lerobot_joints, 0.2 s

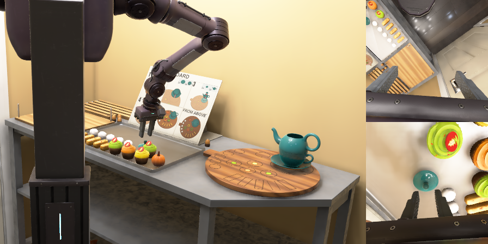R joints 40 66 -83 99 -38 -23 81, 404 -291 69, 22 11 -97, -46 89 0, 29. L joints 150 19 -138 83 -81 57 135, 513 189 591, 0 0 -100, 0 100 0, 110. Torso joints 909. Base. Camera -1384 -116 665, 94 -17 -29, -16 -99 5
{"right_j1.pos": 40.1, "right_j2.pos": 65.7, "right_j3.pos": -82.6, "right_j4.pos": 99.5, "right_j5.pos": -37.5, "right_j6.pos": -22.7, "right_j7.pos": 80.7, "right_grip.pos": 27, "left_j1.pos": 149.7, "left_j2.pos": 18.6, "left_j3.pos": -137.6, "left_j4.pos": 83.2, "left_j5.pos": -80.7, "left_j6.pos": 56.5, "left_j7.pos": 134.6, "left_grip.pos": 100, "t1.pos": 909.1, "forward.pos": 0.0, "left.pos": 0.0, "turn_left.pos": 0.0}

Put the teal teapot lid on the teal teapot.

{"right_j1.pos": 39.8, "right_j2.pos": 65.1, "right_j3.pos": -82.8, "right_j4.pos": 98.6, "right_j5.pos": -36.9, "right_j6.pos": -22.6, "right_j7.pos": 80.3, "right_grip.pos": 27, "left_j1.pos": 149.8, "left_j2.pos": 18.6, "left_j3.pos": -137.6, "left_j4.pos": 83.2, "left_j5.pos": -80.7, "left_j6.pos": 56.5, "left_j7.pos": 134.6, "left_grip.pos": 100, "t1.pos": 909.0, "forward.pos": 0.0, "left.pos": 0.1, "turn_left.pos": 0.0}
